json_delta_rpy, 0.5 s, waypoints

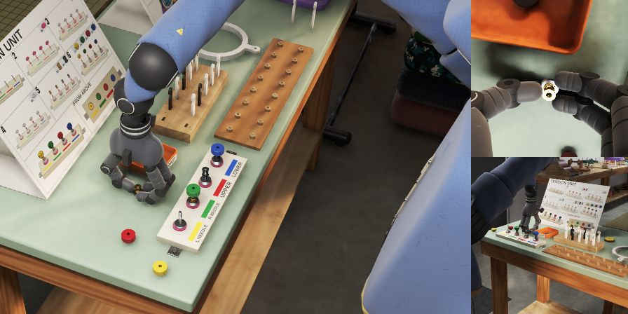R 671 206 863, 0 0 -100, -97 -23 0, 12, tips 0 -20 158, 15 14 160, -15 14 160. Base. Camera -86 1071 2071, 37 -62 -69, -82 -56 6

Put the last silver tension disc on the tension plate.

{"arm": {"position": {"x": 0.3, "y": 0.0, "z": 12.2}, "grip": 0.00, "thumb": {"thumb_x": 0.0, "thumb_y": 6.0, "thumb_z": -2.0}, "index": {"index_x": 0.0, "index_y": -4.0, "index_z": -1.9}, "middle": {"middle_x": 0.0, "middle_y": -4.0, "middle_z": -1.9}}}
